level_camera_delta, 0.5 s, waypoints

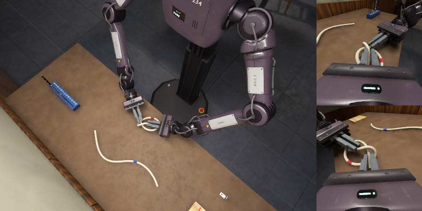R -93 1069 346, 35 33 -88, -94 13 -33, 8. L -39 1050 318, -91 34 25, 27 0 96, 8. Base. Camera 1943, 1 93 37, 100 -1 0

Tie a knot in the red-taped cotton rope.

R502505503502500500492 L530507482497510491492 B500500500
